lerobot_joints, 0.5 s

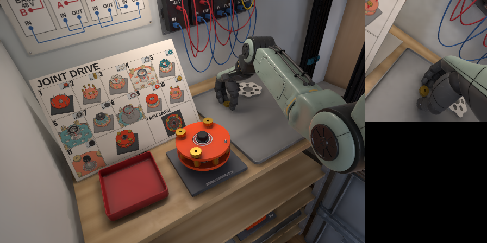R joints 19 24 74 8 -62 -14, 719 -170 23, 0 0 -100, 99 -11 0, 39, tips 19 27 149, 31 85 150, 8 85 150, -14 49 78. Torso joints 681. Base. Camera 155 265 504, 72 -31 -62, -48 -87 -11
{"j1.pos": 18.8, "j2.pos": 24.2, "j3.pos": 74.2, "j4.pos": 8.3, "j5.pos": -62.5, "j6.pos": -13.7, "grip.pos": 34, "thumb_x.pos": 19.0, "thumb_y.pos": 26.6, "thumb_z.pos": 148.6, "index_x.pos": 30.7, "index_y.pos": 84.8, "index_z.pos": 149.8, "middle_x.pos": 7.8, "middle_y.pos": 85.2, "middle_z.pos": 149.9, "ring_x.pos": -13.7, "ring_y.pos": 49.2, "ring_z.pos": 77.9, "t1.pos": 681.0, "forward.pos": 0.0, "left.pos": 0.0, "turn_left.pos": 0.0}

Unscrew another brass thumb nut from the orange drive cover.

{"j1.pos": 18.8, "j2.pos": 24.2, "j3.pos": 75.5, "j4.pos": 8.2, "j5.pos": -63.8, "j6.pos": -13.5, "grip.pos": 34, "thumb_x.pos": 19.0, "thumb_y.pos": 26.5, "thumb_z.pos": 148.6, "index_x.pos": 30.7, "index_y.pos": 85.3, "index_z.pos": 149.8, "middle_x.pos": 7.8, "middle_y.pos": 85.7, "middle_z.pos": 149.6, "ring_x.pos": -13.8, "ring_y.pos": 48.9, "ring_z.pos": 79.6, "t1.pos": 681.0, "forward.pos": -0.1, "left.pos": 0.0, "turn_left.pos": 0.0}
